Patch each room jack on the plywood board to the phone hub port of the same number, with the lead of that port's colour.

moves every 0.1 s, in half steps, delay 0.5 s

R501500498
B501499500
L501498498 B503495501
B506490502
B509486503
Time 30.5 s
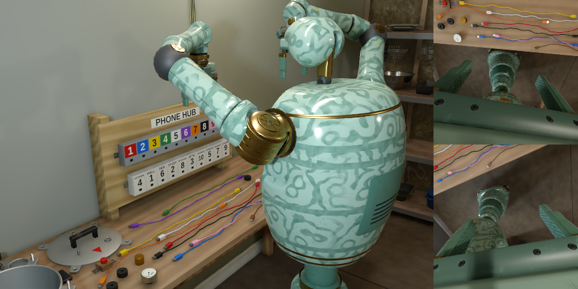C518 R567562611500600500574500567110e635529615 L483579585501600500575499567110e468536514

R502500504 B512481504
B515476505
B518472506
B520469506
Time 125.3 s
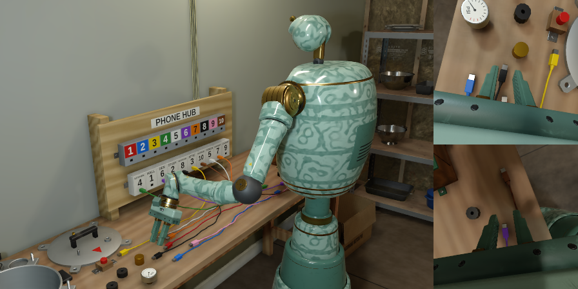C518 R587681707536588530564500424026e596587738 L442695551469587461421500562026e520637535

L502518504500504500500
L503530505500506500500
L503538502500508500500
L503536502
L502530501
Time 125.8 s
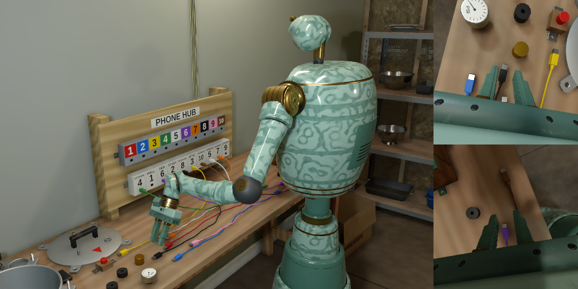C518 R587681707536588530564500424026e596587738 L442696551469587461421500562026e520637535

L502524501
L500518500
L501510498
hold
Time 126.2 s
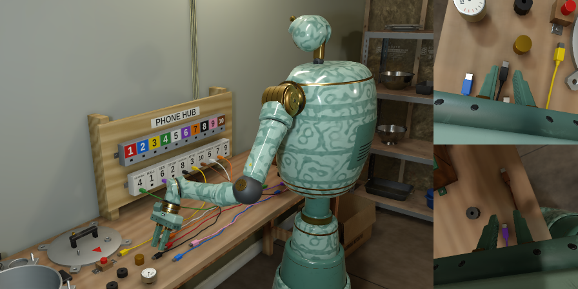C518 R587681707536588530564500424026e596587738 L443703552468586462424500565026e520638536

hold
hold
L500500500
L500500500500502500474
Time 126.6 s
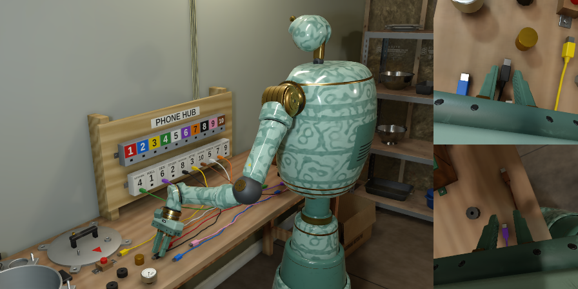C518 R587681707536588530564500424026e596587738 L443707552467587462424500565026e520639537

hold
hold
hold
hold
hold
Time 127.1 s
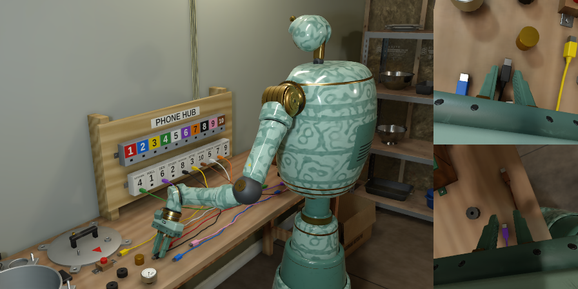C518 R587681707536588530564500424026e596587738 L443708552467587462425500566018e520639537

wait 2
L500486500
L502470501500504500500
L504446508500508500500e503484474
L509426520500514500500
L524418550500522500500
L536422580500528500500
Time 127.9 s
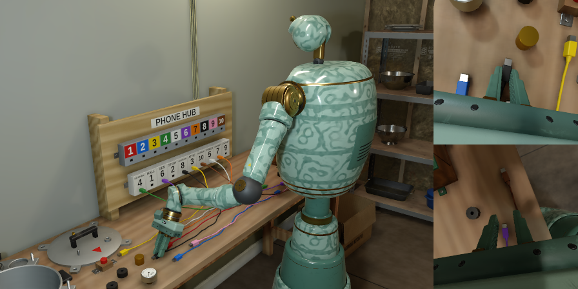C518 R587681707536588530564500424026e596587738 L443707552467587462425500566014e520638536

L546434600497532500500e508512512
L549444608497534500500e501518524
L550448611500534500500e500524536
L550448614501534498500e498528547
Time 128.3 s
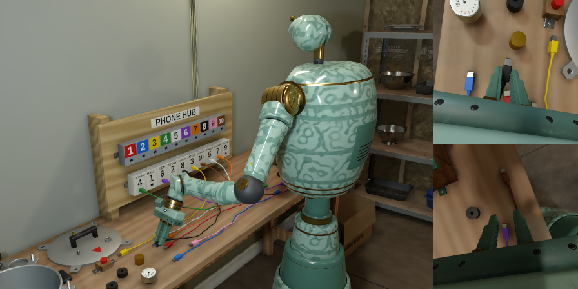C518 R587681707536588530564500424026e596587738 L445693557463587466433500574014e522636531

L552448615500534500500e498530560
L552448615500534500500e499534568
L551448612500534500500e501534580
L551448612500534500500e505534591
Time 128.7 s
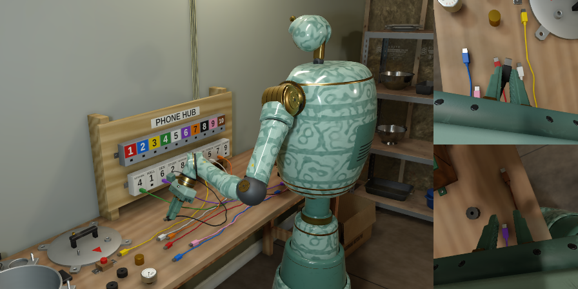C518 R587681707536588530564500424026e596587738 L455680579455586475452501588014e523639535

L551448612500532500500e510530600
L551448612499532502500
L551448612499534502500
L551448612502534501500e538514620
